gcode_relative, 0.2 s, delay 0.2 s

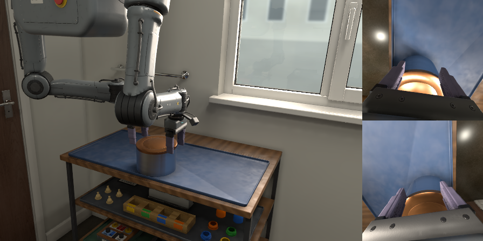R 316 -177 125, 7 4 -100, -100 -2 -7, 78. L 312 3 126, 8 -1 -100, 100 3 8, 79. Base. Camera -654 -726 576, 84 46 -29, 49 -87 3

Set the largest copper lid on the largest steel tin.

T1 G91 G1 X0.9 Y0.3 Z-2.0 A0.0 B1.5 C0.1 S77.7
T2 G91 G1 X1.7 Y-0.7 Z-2.5 A0.2 B1.6 C0.0 S77.7
M100 (base) -0.3 -0.2 0.0
